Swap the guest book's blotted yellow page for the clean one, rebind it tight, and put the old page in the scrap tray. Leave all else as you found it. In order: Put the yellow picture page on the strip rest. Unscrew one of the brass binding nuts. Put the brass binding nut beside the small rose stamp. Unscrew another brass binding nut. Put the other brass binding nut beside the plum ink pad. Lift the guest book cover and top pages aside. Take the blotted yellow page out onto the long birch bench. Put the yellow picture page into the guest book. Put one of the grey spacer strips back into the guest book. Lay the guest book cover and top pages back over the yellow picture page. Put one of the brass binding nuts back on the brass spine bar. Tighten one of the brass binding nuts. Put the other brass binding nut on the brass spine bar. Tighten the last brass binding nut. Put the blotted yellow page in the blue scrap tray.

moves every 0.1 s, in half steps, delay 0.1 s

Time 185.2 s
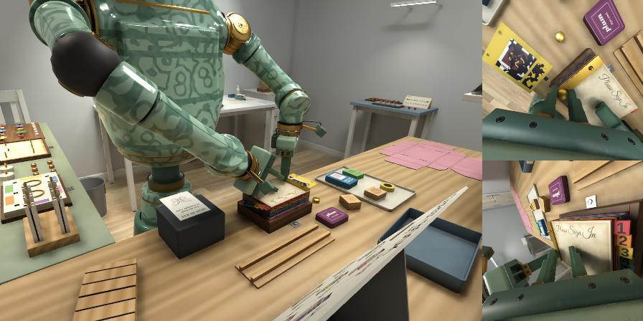C521 R528578414565554553458584466025e443503358 L535581432500600501450501414021e550535501

L500498500502618502500
L500498500500618500500
L500498500500618500500e494508499
L500498500500618502500
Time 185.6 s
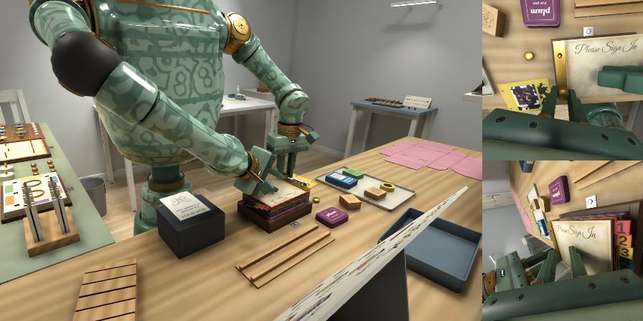C521 R528578414565555553458584466025e443503358 L534581432500600501401500485021e549536501

L500498500500618502500e494508499
L500498500500618500500
L500498500502618500500e492506499
L500498500502618500500
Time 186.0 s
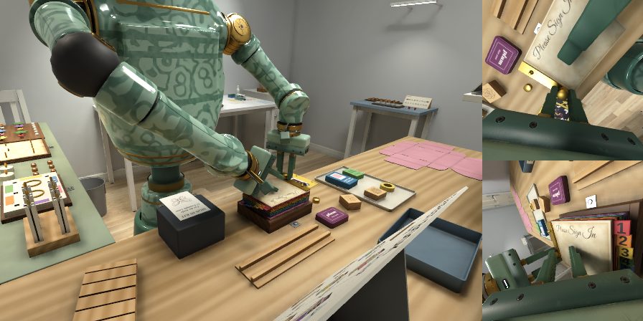C521 R528578414565554553458584466025e443503358 L534581432500600501426499567021e547538501

L500498500500618502500
L500498500500618502500e494508499
L500498500502618500500
L500498500500618500500e492508499
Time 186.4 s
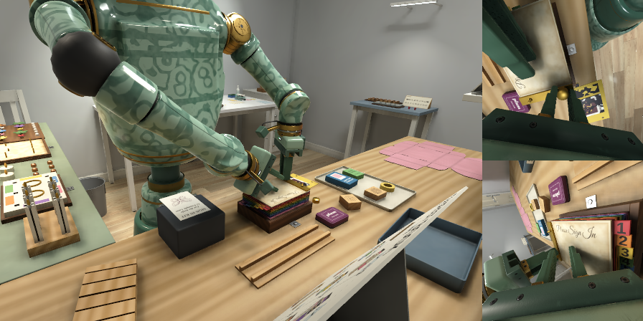C521 R528578414565555553458584466025e443503358 L534581432500600501505499600021e546539501

L500498500500618502500
L498498500502620502500e490508499
L500500500502620500500
L500500500500620502500e490510501
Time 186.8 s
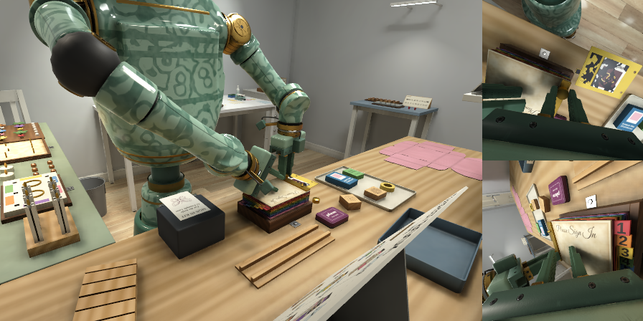C521 R528578414565555553458584466025e443503358 L535581432500600502581499559022e544541501

L500500500500620502500
L500500500500618500500e488510498
L500500500500618500500
L500500500502612500500e488508498
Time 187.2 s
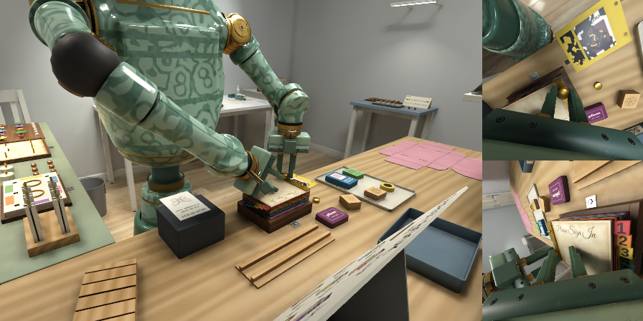C521 R528578414565554553458584466025e443503358 L534581432500600501597500474022e542542501

L500500500502570500500
L500500500500524500500
hold
hold
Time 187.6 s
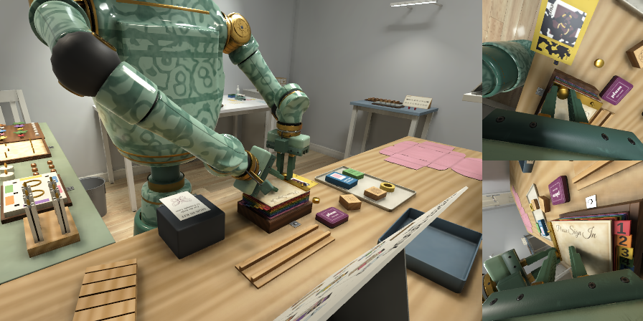C521 R528578414565554553458584466025e443503358 L534581432500600501578501437021e541543501

L502500500500502500512
hold
hold
hold
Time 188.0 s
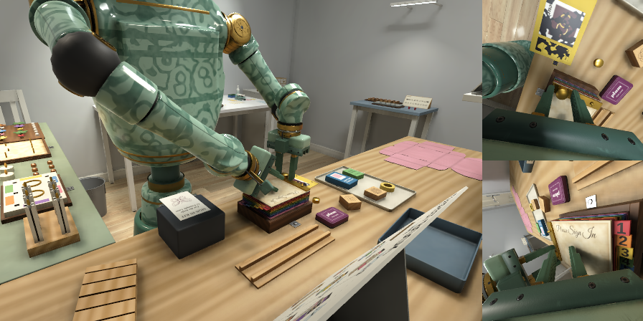C521 R528578414565554553458584466025e443503358 L535581432500600502577501437033e541543501

L498496500
L500478500
L506460501500494500500
L512468502500462500500
L516484500500430500500e522480501
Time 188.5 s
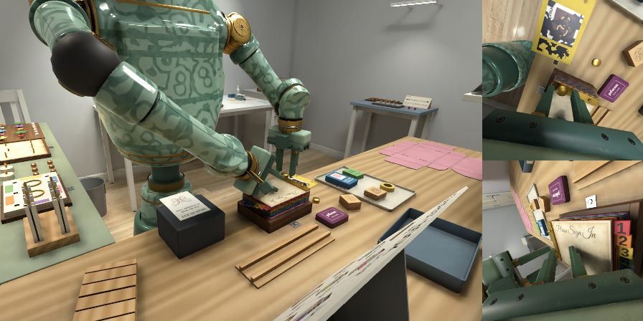C521 R528578414565554553458584466025e443503358 L535575432500600501581500441033e547538500

L520494501500410500500e516486502
L524498499500400500500e516484504
L526500500498396500500e515484506
L526500500498394498500e515484506
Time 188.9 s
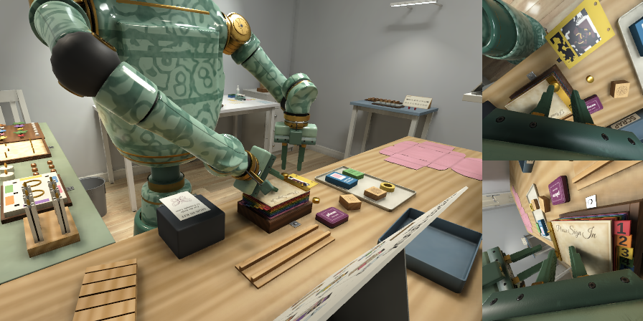C521 R528578414565554553458584466025e443503358 L540574432500600502600500506033e550535501

L528500502500396498500e513484506
L528500500500396498500e511486506
L526502500498396498500e510488503
L524504501498396498500e509488505
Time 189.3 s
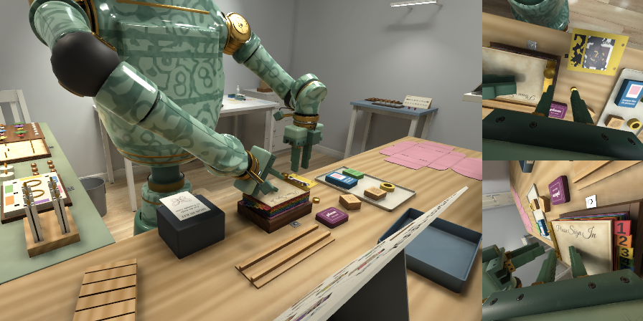C521 R528578414565554553458584466025e443503358 L546575432500600501566499575033e553532502

L522506501500396500500e508490503
L522508499500396500500e506492503
L528520500500396498500e501498504
L532532500500396498500e495506503
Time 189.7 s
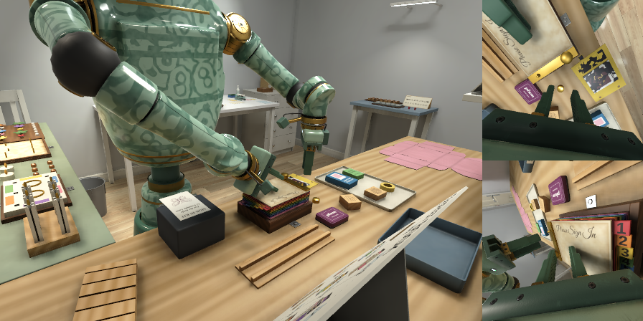C521 R528578414565554553458584466025e443503358 L551576432500600502493498600033e554530503

L532544500498396498500e490514503
L528552500498398498500e484520502
L522552499498412500500
L518542500500428498500
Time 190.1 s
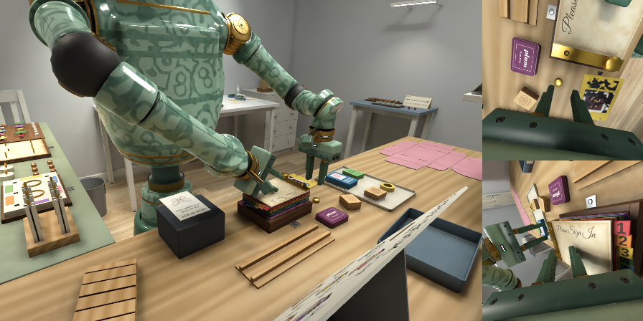C521 R528578414565555553458584466025e443503358 L558587432500600502425499566033e551534503

L512522502500458498500
L502506500
hold
L500500500500500500500
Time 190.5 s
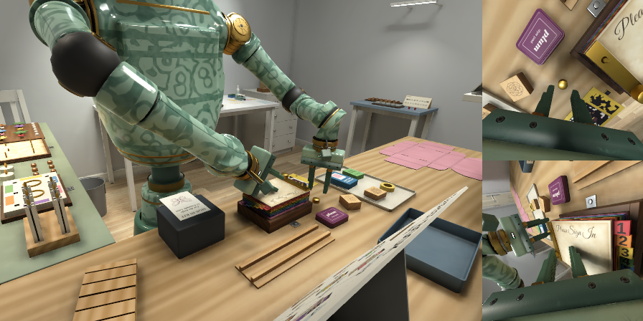C521 R528578414565554553458584466025e443503358 L560591432500600502411499545033e550535503

L500500500
L500502498
L498516498
L498530498
L500536500
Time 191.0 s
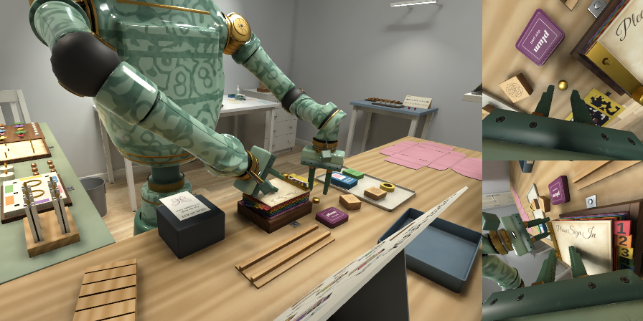C521 R528578414565554553458584466025e443503358 L560594431500600502411499545033e549536502

L500532500
L500524498
L500516500
L500508500
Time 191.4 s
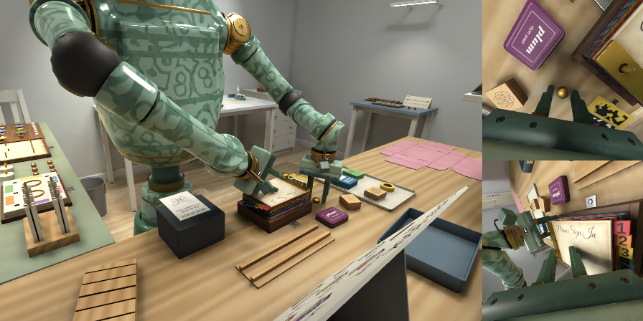C521 R528578414565554553458584466025e443503358 L560600431500600502411499545033e547538501

hold
hold
L500502500500500500467
hold
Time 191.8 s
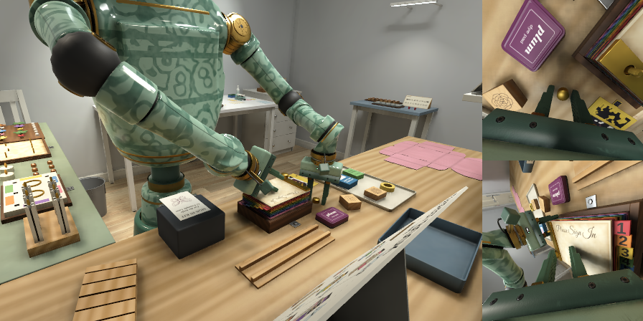C521 R528578414565554553458584466025e443503358 L560601431500600501411499545021e547538501

hold
hold
L500488502
L498466502
L495440495500484500500
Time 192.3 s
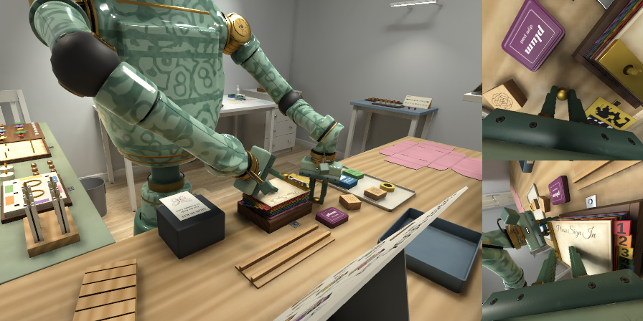C521 R528578414565554553458584466025e443503358 L560599431500600502411499545021e548537502

L489420490500454500500
L482412485500428500500
L474414480500414500500
L473434478500404500500e520476474
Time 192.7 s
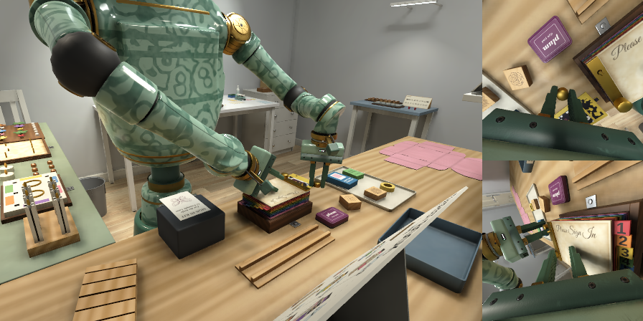C521 R528578414565554553458584466025e443503358 L557582429500600501400500507021e554531500

L476460481500396500500e513484476
L476482481500394500500e509488477
L474490480498394500500e507490479
L475494478498392500500e505492478
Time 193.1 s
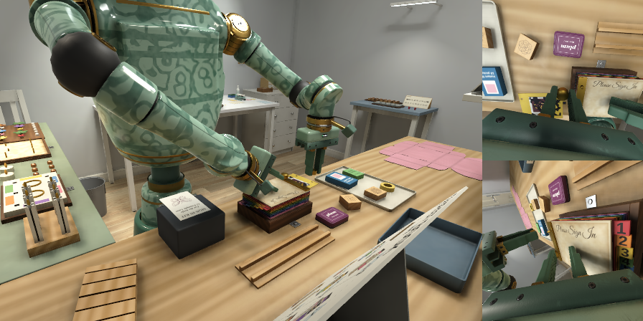C521 R528578414565554553458584466025e443503358 L552574424500600502423501436021e556528495

L475496478498392500500e503492476
L476496481500400500500e503494476
L478496483500412500500e503494480
L484498488498438500500
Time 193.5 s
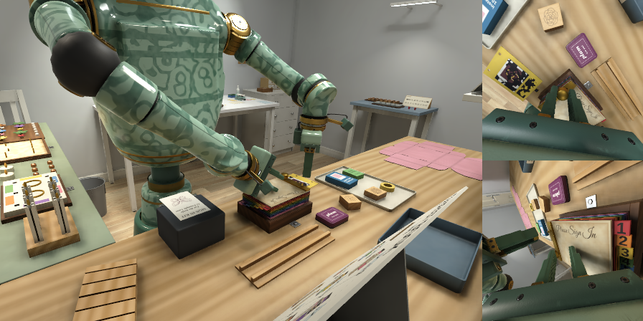C521 R528578414565554553458584466025e443503358 L546573420500600502490502401021e557527490

L493498495498472500500
hold
hold
L500500500
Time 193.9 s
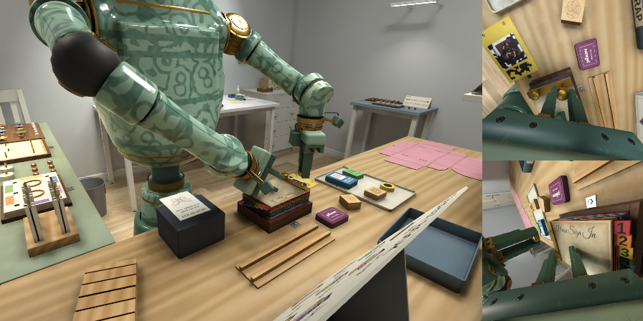C521 R528578414565554553458584466025e443503358 L545573419500600501510501400021e557526489

L500508500500494500500
L500524500500482500500
L500528500500480500500
L500522502
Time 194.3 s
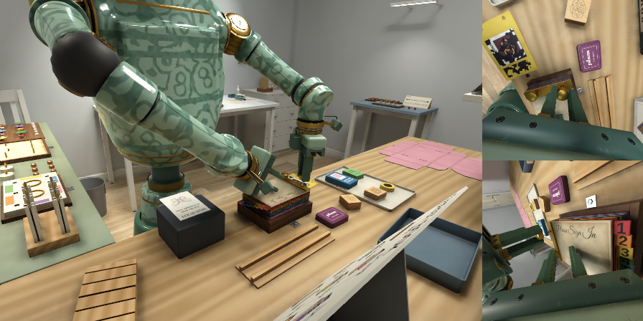C521 R528578414565554553458584466025e443503358 L545577419500600501518501402021e556527489

L500516500
L500512500500500500500
L500508500
hold
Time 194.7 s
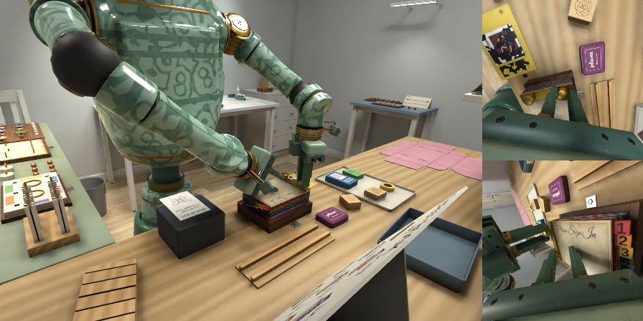C521 R528578414565554553458584466025e443503358 L545580419500600501521501402021e554529490

hold
L498498500500510500500
L498498500500528500500
L498500500502566500500
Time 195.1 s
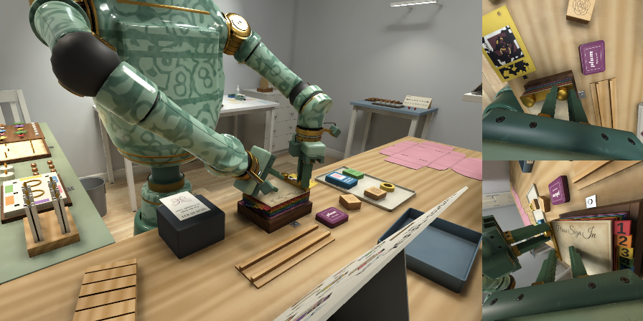C521 R528578414565555553458584466025e443503358 L545580419500600501511501401021e554529490

L498498498502600500500e492508497
L498498500502616502500
L498498500502620502500
L498498500502620502500e494508499
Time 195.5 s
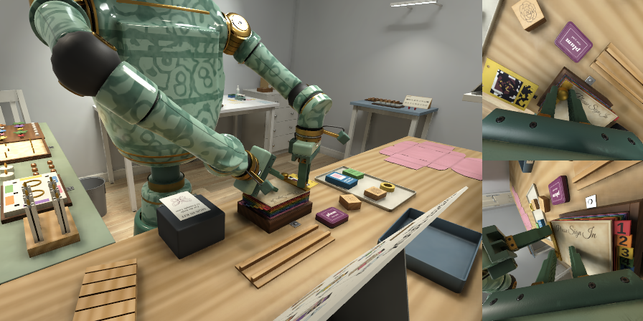C521 R528578414565555553458584466025e443503358 L545580419500600502435501424021e553531490

L498498500500618502500
L498498500500618502500
L498498500502620500500
L498498500502620500500e494508497
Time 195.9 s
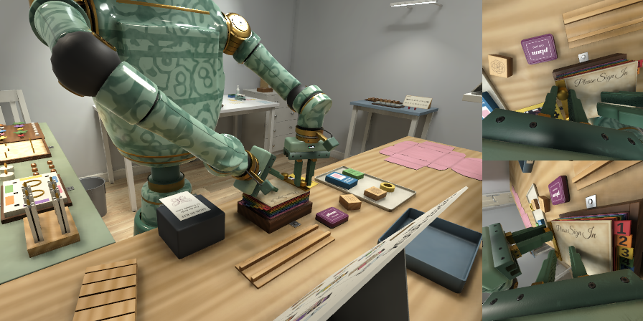C521 R528578414565555553458584466025e443503358 L545580419500600501400500503021e553532490

L500498500502618502500
L500498500500618502500
L500498500500618502500e494506501
L500498500502620500500
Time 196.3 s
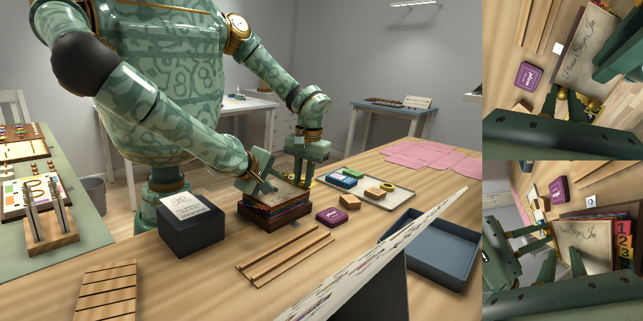C521 R528578414565555553458584466025e443503358 L545580419500600501440499580021e551533490

L500498500502620500500
L500498500502618502500e494506499
L500498500502618502500
L500498500500620502500
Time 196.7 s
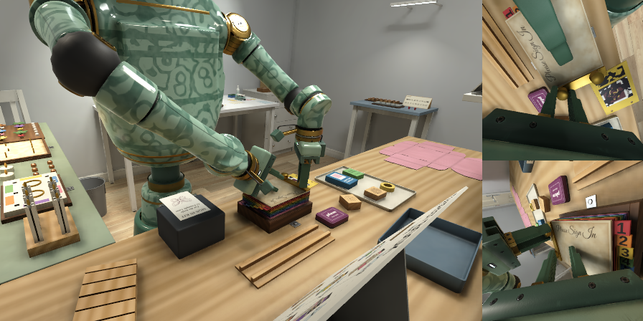C521 R528578414565555553458584466025e443503358 L545580419500600502525498597021e550535490

L500498500500620500500e494508499
L502498498500618500500
L500498498500618502500
L500498498502618502500e492506497
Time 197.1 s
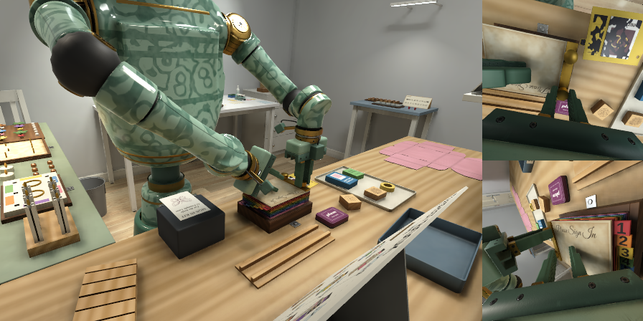C521 R528578414565555553458584466025e443503358 L545580419500600501591499540021e549536490

L500498498502620502500
L500498498500620502500
L500498498500610502500
L500498498500568502500e494506499
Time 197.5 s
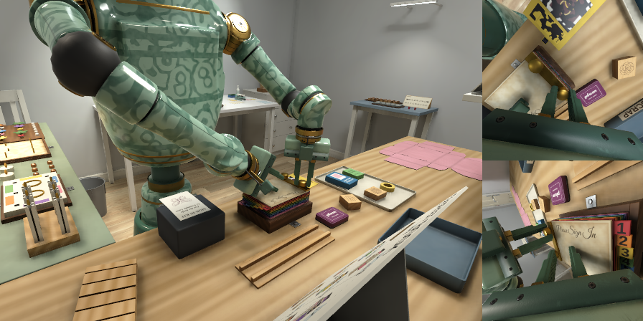C521 R528578414565555553458584466025e443503358 L545580419500600502590501456021e548537489

L500498498500524500500
L500498498500504500500
hold
L500498498498498500512
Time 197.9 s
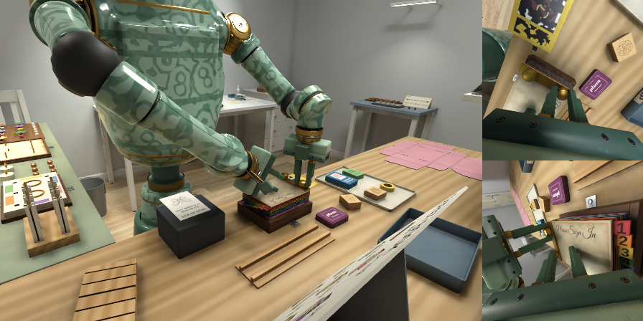C521 R528578414565555553458584466025e443503358 L545580419500600502584501446021e547537489

L500498498498488500500
L500500500500470500500
L498500500500434500500
L500500500500400500500
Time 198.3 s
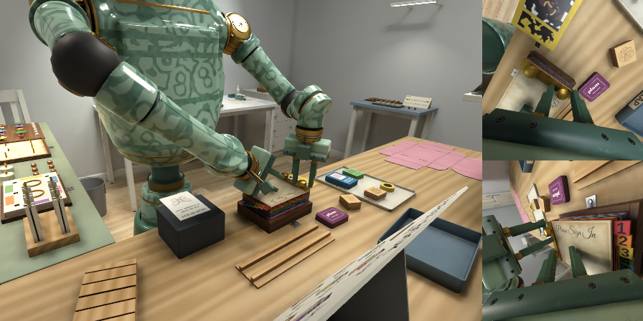C521 R528578414565554553458584466025e443503358 L545580419500600501595500470033e548537489

L500500500498384498500e504498501
L500500502498380498500
L500500502500380500500
L500498500500382500500e504494499
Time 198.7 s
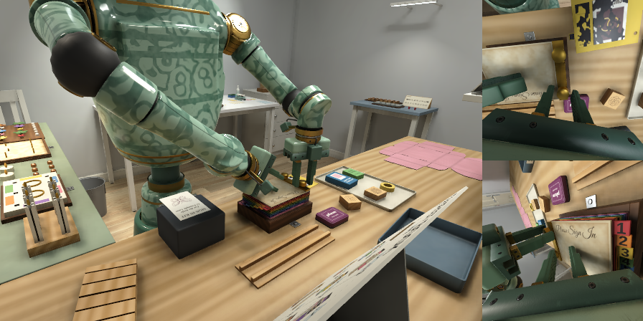C521 R528578414565554553458584466025e443503358 L545580419500600502584499555033e550535490

L498498500498382498500
L498500500498382498500
L500500500500380498500e504496499
L500500500500382500500
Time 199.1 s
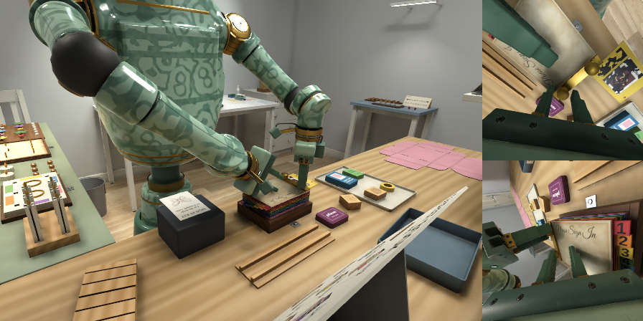C521 R528578414565555553458584466025e443503358 L545580419500600501509498600033e550534489

L500500500498382500500
L500498500498382498500e504496501
L500498500500382498500
L500500500500382500500
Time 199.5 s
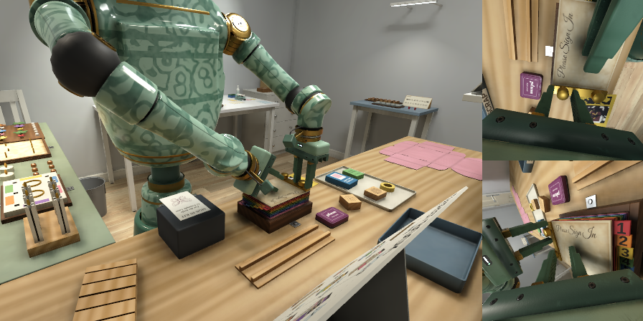C521 R528578414565555553458584466025e443503358 L545580419501600501429499570033e552533489

L502500502500380500500e504496503
L500500502498380500500
L498500500498382498500
L500498500500382498500e502494498
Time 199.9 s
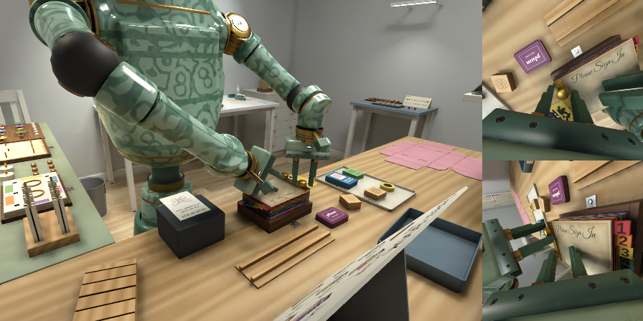C521 R528578414565555553458584466025e443503358 L545580419500600501401501487033e553532490

L500498500500382500500
L500500500498382500500
L500500500498380498500e504496501
L500500500500380498500
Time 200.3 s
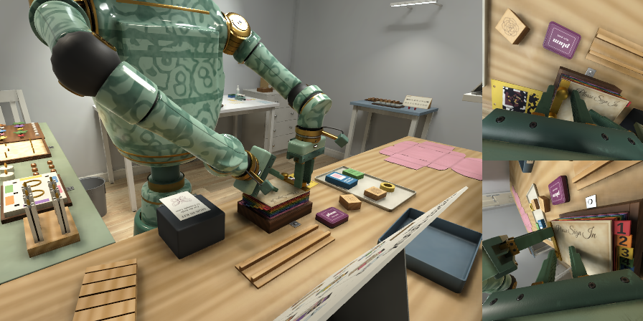C521 R528578414565555553458584466025e443503358 L545580419500600501448501415033e553531490

L500500500500382500500
L500498500498390500500e504498503
L500498500498430500500
hold
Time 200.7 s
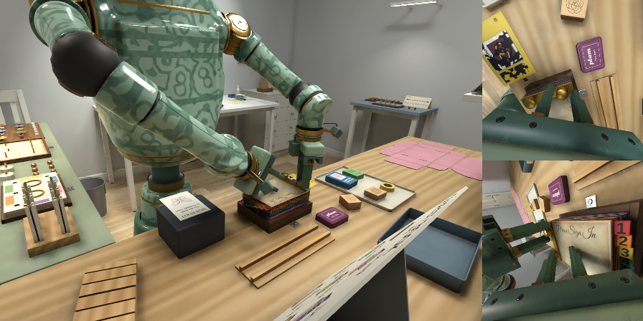C521 R528578414565554553458584466025e443503358 L545580419500600501520501402033e554530490

hold
hold
L500500500500512500467
L500500500500530500500
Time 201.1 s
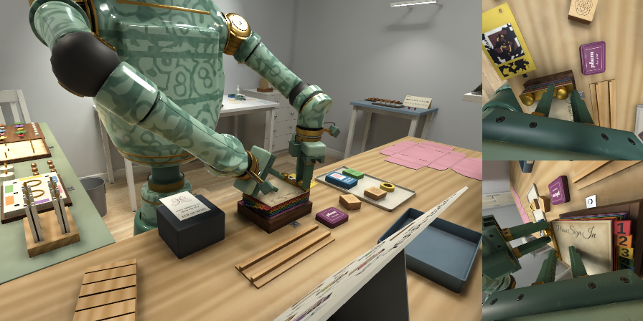C521 R528578414565554553458584466025e443503358 L545580419500600501517502402021e554530490

L500500500500566500500
L500500500500600500500
L500498500502616500500e494508499
L500498500502618502500
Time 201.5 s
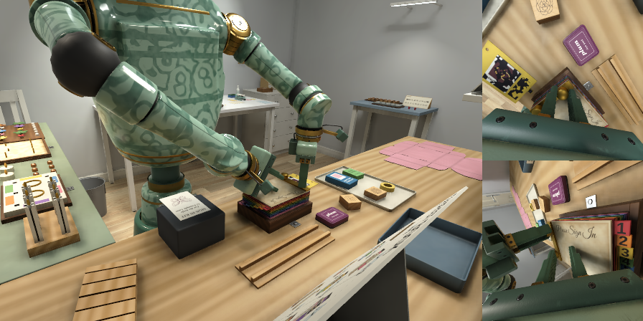C521 R528578414565554553458584466025e443503358 L545580419500600501453501412021e554531490

L500498500502618502500
L500498500500618500500
L500498500500620500500e492508499
L500498500502620502500
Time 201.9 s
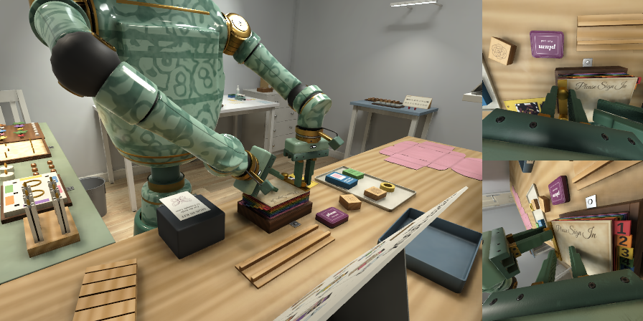C521 R528578414565555553458584466025e443503358 L545580419500600501405501470021e553531490

L500498500502618502500
L500498500500618500500e494506499
L500498500500618500500
L500498500502620502500
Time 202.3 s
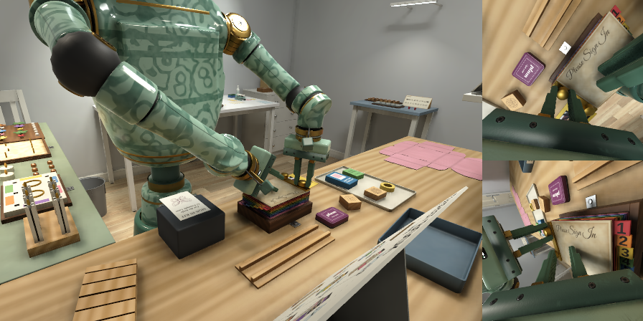C521 R528578414565555553458584466025e443503358 L545580419500600501424499565021e551533490

L500498500502620502500e494506497
L500498500500618500500
L500498500500618500500
L500498500502620502500e494506497
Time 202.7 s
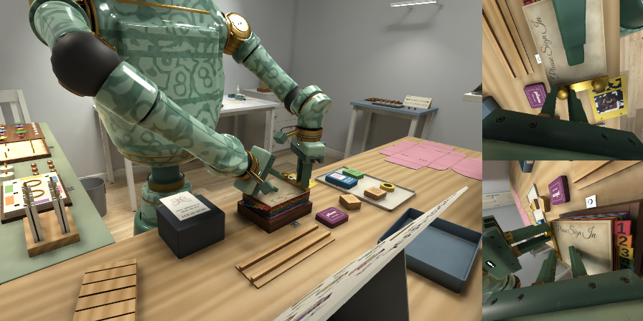C521 R528578414565555553458584466025e443503358 L545580419500600501503499600021e551534490

L500498500502620502500
L500498500500618500500
L500498500500618500500e494506499
L500498498502620502500
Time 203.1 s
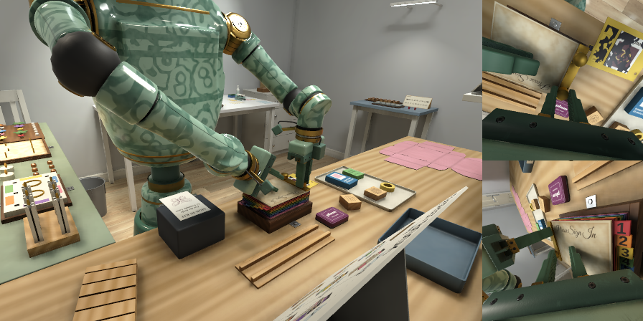C521 R528578414565555553458584466025e443503358 L545580419500600501580499560021e549536490

L500498498502620502500
L500498498500618502500e494508499
L500498498500618502500
L500498500500612502500
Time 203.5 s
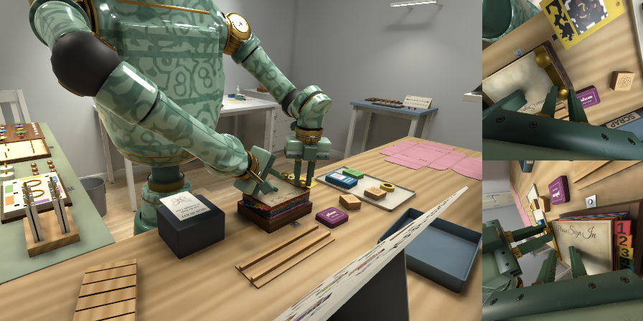C521 R528578414565555553458584466025e443503358 L545580419500600502597500475021e548537489

L500498500500570502500
L500498500500524500500
hold
L500498498500500500500
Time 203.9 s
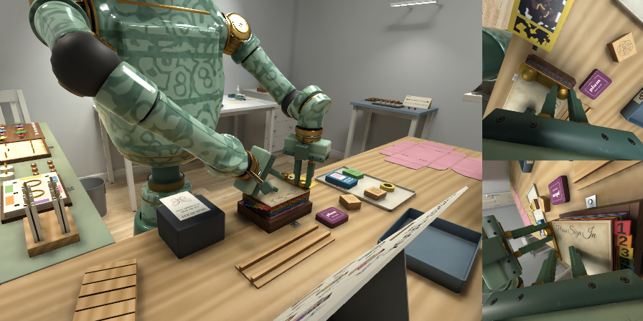C521 R528578414565555553458584466025e443503358 L545580419500600502584501446021e548537489

hold
L500498498500498500512
L500498500500488500500e496504499
L500498500500472500500
L498500500500436500500
L500500500498400498500
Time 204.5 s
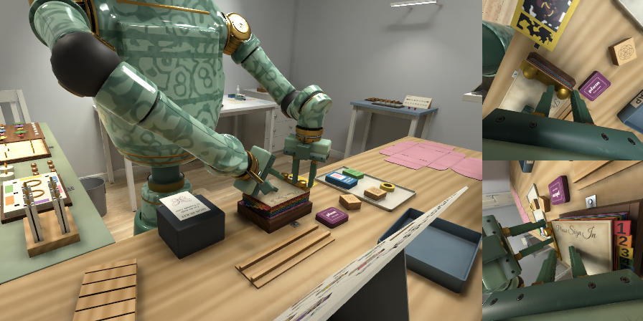C521 R528578414565554553458584466025e443503358 L545580419500600502592501461033e548537489

L500500500498384498500e504496503
L500500502500380500500
L500500502500380500500e502496500
L500500500500382498500
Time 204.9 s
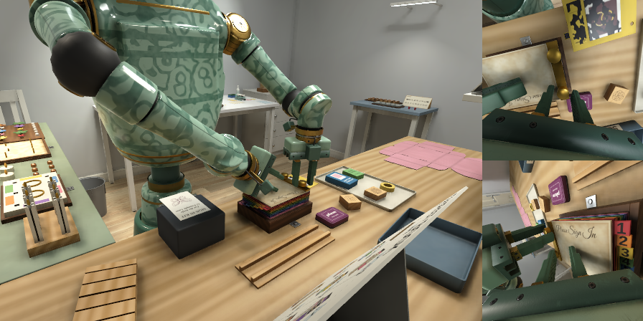C521 R528578414565554553458584466025e443503358 L545580419500600502589499545033e549535489

L498500500498382498500
L500500500498380498500e506496501
L500498500500380498500
L500498500500382500500e504496499
